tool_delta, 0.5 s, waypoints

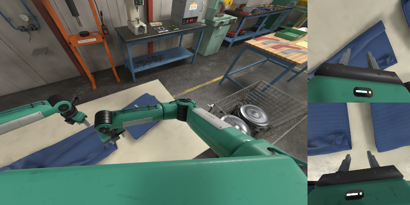R -203 588 201, 0 100 0, 80 0 60, 52. L -441 592 295, 0 100 0, 97 0 -25, 52. Base. Head -3 52. Camera 1499, 0 79 62, 100 0 0

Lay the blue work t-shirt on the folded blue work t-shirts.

R514445543500500510500 L558546543500500434500 B500500500 E500500
